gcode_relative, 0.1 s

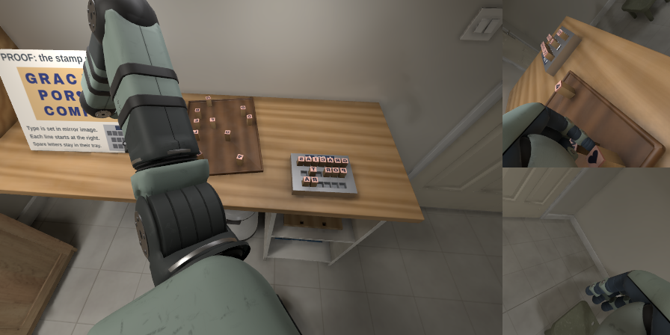R 398 -338 203, 0 0 -100, 94 -35 0, 81, tips 13 -10 103, 18 89 104, 3 90 105, -11 90 102. L 147 529 43, 1 1 -100, -85 53 0, 15, tips 13 -20 105, 13 -58 105, 6 -36 63, -8 -34 55. Base. Head 58 54. Camera 91 63 582, 31 49 -81, 85 -53 0

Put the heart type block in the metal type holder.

T2 G91 G1 X0.0 Y0.0 Z0.0 A0.0 B0.0 C0.0 S14.8
